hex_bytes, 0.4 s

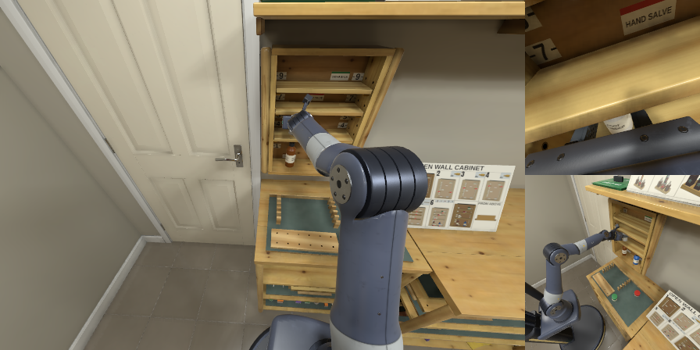R 141 316 723, 9 36 93, 100 -1 -9, 44. Base. Camera 1563, 0 65 76, 100 0 0

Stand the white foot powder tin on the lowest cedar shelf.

7F58007E58008008007D2800800800
